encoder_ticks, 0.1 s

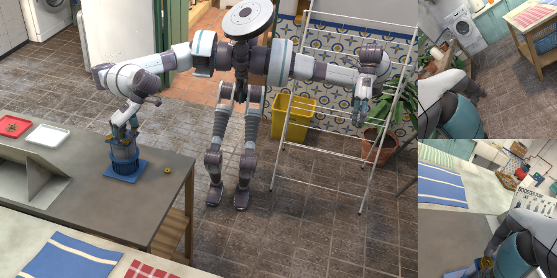R joints 115 59 -59 110 53 -114 83, 747 -383 208, 0 0 -100, 67 -74 0, 9, tips 19 37 153, 24 78 154, 9 54 83. L joints -8 68 88 132 92 -97 21, 416 528 258, 0 0 -100, -100 0 0, 119, tips 21 14 152, 30 -130 154, 6 -130 154. Torso joints 298. Base. Camera 1956 127 1253, -77 -11 -63, -17 98 4
3359,2715,1382,3304,2649,756,2987,9,19,37,153,24,78,154,9,54,83,1955,2827,3051,3551,3095,939,2284,119,21,14,152,30,-130,154,6,-130,154,298,0,0,2048

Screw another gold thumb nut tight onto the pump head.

3372,2713,1369,3300,2651,746,3000,0,25,48,150,25,70,152,9,54,79,1956,2828,3052,3551,3097,938,2285,119,21,14,152,30,-130,154,6,-130,154,296,0,0,2048
